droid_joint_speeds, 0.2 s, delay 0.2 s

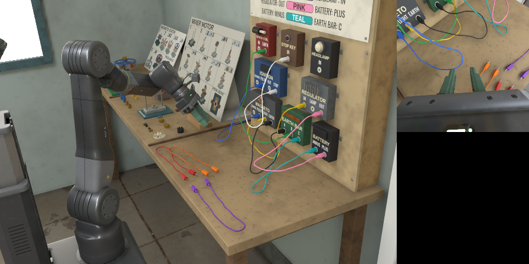R joints -41 17 94 -42 67 97, 513 145 953, 49 -40 -78, -63 -78 1, 29. Torso joints 261. Base. Camera -46 -1096 1541, 36 83 -42, 91 -42 -6

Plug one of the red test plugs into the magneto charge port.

[-0.23, 0.06, 0.41, 0.12, 0.37, 1.09, 0.74, 0.000, 0.000, 0.000, 0.00]
